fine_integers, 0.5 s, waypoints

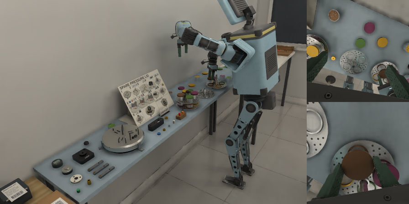R 330 -15 85, 6 6 -100, 76 -65 1, 57. L 471 200 337, 0 0 -100, 14 -99 0, 110. Base. Camera -675 1911 895, 60 -68 -43, -77 -63 -7
32999,-1523,8472,-28309,-12938,-1193,5671,47140,20007,33675,-31298,-2279,1,11000,0,0,0

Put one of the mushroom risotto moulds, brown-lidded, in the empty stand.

32910,-1492,5655,-28309,-12940,-1209,4674,47131,20011,33671,-31298,-2279,3,11000,-1,13,0
